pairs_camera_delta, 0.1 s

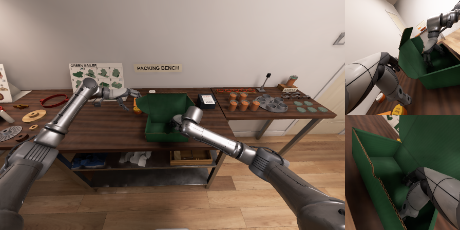R 26 99 782, -1 74 67, -53 -57 63, 87, tips 10 -1 133, 25 102 136, 6 103 135, -12 102 132. L -232 -61 748, 42 55 72, -82 58 3, 85, tips 10 0 134, 25 -102 136, 6 -102 136, -12 -102 131. Base. Camera 1387, 0 -75 -66

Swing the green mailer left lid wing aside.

R: position x=+2 y=+9 z=+8 rotation rx=-0.7 ry=+0.0 rz=-0.2 grip=-1 thumb thumb_x=+1 thumb_y=+5 thumb_z=+1 index index_x=+0 index_y=+0 index_z=+0 middle middle_x=-1 middle_y=+9 middle_z=+1 ring ring_x=+0 ring_y=+0 ring_z=+0 | L: position x=-11 y=+17 z=-17 rotation rx=-0.1 ry=+0.4 rz=+0.3 grip=+1 thumb thumb_x=+0 thumb_y=+0 thumb_z=+0 index index_x=+0 index_y=+0 index_z=+0 middle middle_x=+0 middle_y=+0 middle_z=+0 ring ring_x=+0 ring_y=+0 ring_z=+0 | base forward=+0 left=+0 turn_left=+0.0
